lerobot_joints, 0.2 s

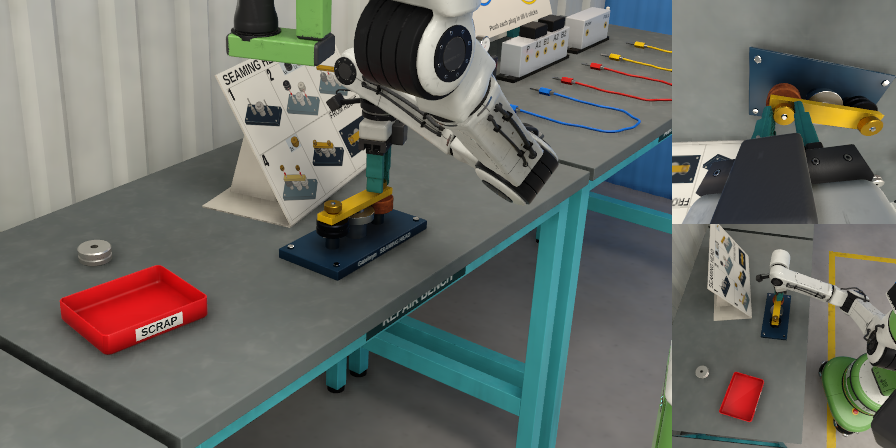R joints -64 -49 100 106 51 -108 158, 512 -467 97, 0 0 -100, -3 100 0, 29. Torso joints 484. Base. Camera 28 1107 797, 30 -85 -43, -94 -34 1
{"j1.pos": -64.5, "j2.pos": -48.6, "j3.pos": 99.8, "j4.pos": 105.9, "j5.pos": 51.0, "j6.pos": -107.7, "j7.pos": 158.4, "grip.pos": 31, "t1.pos": 484.1, "forward.pos": 0.0, "left.pos": 0.0, "turn_left.pos": 0.0}

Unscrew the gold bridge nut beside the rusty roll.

{"j1.pos": -62.9, "j2.pos": -52.3, "j3.pos": 95.6, "j4.pos": 106.7, "j5.pos": 54.3, "j6.pos": -104.1, "j7.pos": 137.1, "grip.pos": 18, "t1.pos": 484.1, "forward.pos": 0.0, "left.pos": 0.0, "turn_left.pos": 0.0}
